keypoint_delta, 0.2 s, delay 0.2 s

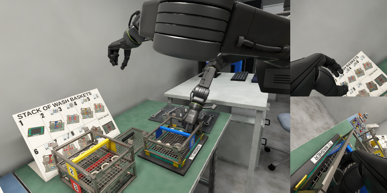R 190 443 723, -12 99 12, -60 2 -80, 41, tips 12 12 105, 20 66 106, 5 66 106, -8 33 54, -18 33 48. L -107 73 636, -30 93 22, 74 37 -55, 26, tips 13 -20 104, 20 -58 105, 6 -59 105, -9 -34 56, -18 -33 50. Base. Camera 502, -2 31 95, 100 8 0

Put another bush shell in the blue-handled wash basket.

R501441513496499502497499501t500500500i500500500m500500500r500501501l500500501 L500500500500500500500500500t500500500i500500500m499500500r500500500l500500500 B500500500
